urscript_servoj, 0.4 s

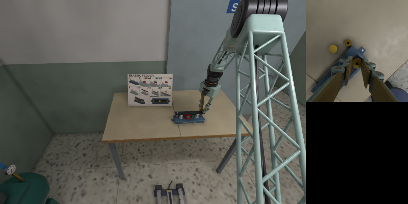R joints 17 55 87 0 38 -141, 874 -255 918, 0 0 -100, -82 -57 0, 26. Torso joints 229. Camera 65 205 1670, 78 -5 -63, -6 -100 0
servoj([0.2921, 0.9526, 1.5221, -0.0076, 0.6673, -2.4668])
rq_move(217)
set_torso([0.229])

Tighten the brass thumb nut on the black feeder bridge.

servoj([0.2909, 0.9538, 1.5190, -0.0072, 0.6701, -2.3152])
rq_move(255)
